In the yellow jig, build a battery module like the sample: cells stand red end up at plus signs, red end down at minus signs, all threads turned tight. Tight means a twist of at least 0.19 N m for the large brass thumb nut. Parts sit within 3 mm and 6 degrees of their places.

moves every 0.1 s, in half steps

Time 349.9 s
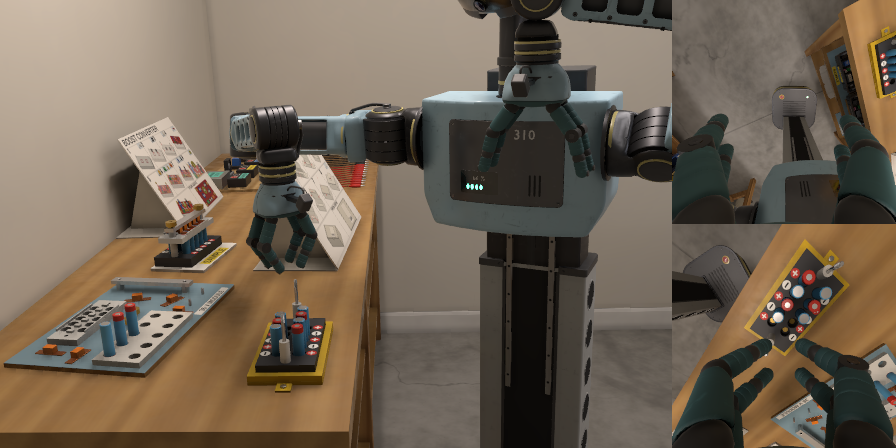C516 R473595530500600500418500443023t519480631i519520631m481520631r481480631e456554603 L565551492500600500413500550112t519566631i519434631m481434631r481566631e637513471

B494491517
hold
B500499501
B500499501
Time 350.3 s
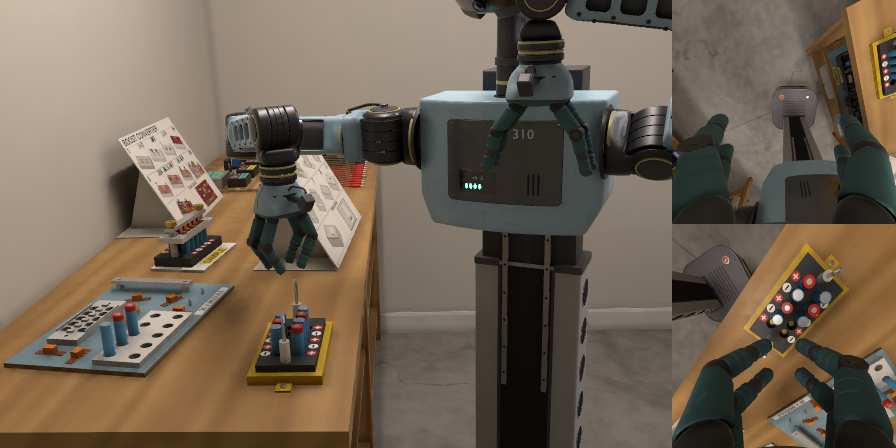C516 R473595529500600500419500441023t519480631i519520631m481520631r481480631e454554602 L566551492500600500412500548112t519566631i519434631m481434631r481566631e639513476

B499498504
B498497506
B497496507
B497496508
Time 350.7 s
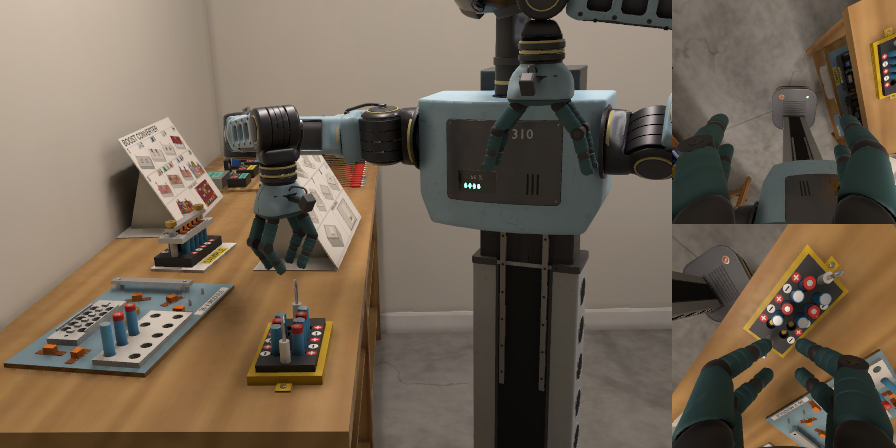C516 R473595529500600500420500440023t519480631i519520631m481520631r481480631e453554601 L567551494500600500411500547112t519566631i519434631m481434631r481566631e640513478

B496495510
B496494511
B496494512
B496493513
